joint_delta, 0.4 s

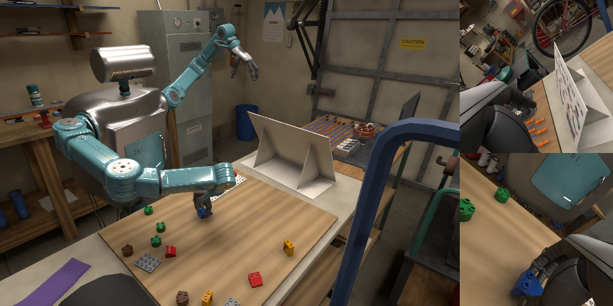R joints 88 16 -88 64 118 -96 -106, 469 -80 38, 0 0 -100, -90 44 0, 25, tips 16 26 124, 24 66 125, 6 66 125. L joints 40 108 12 99 109 -94 12, 347 478 407, 0 0 -100, -100 0 0, 96, tips 15 12 123, 21 -106 124, 4 -106 125. Torso joints 294. Base. Camera 909 -708 657, -42 79 -45, 88 47 1

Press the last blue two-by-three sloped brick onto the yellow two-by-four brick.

R548419517499529464542485t504535485i498483494m499481492 L502497498502498499501500 T501 B500500500
